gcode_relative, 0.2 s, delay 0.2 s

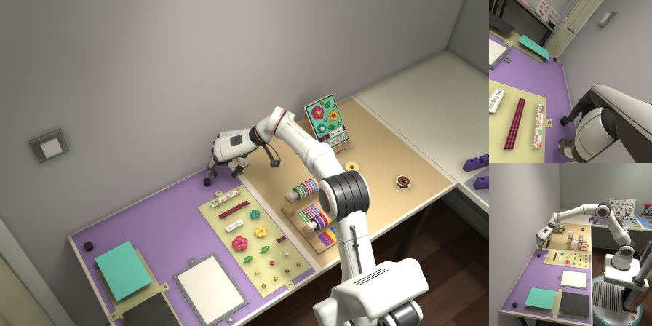R 748 85 869, 16 11 -98, 34 92 17, 27, tips 22 33 177, 21 100 178, 9 62 105, -14 57 94, -30 56 85. Base. Camera -205 461 2147, 58 -27 -77, -43 -90 0

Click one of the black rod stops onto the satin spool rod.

G91 G1 X10.2 Y17.4 Z-4.4 A-5.4 B-4.8 C3.3 S26.8
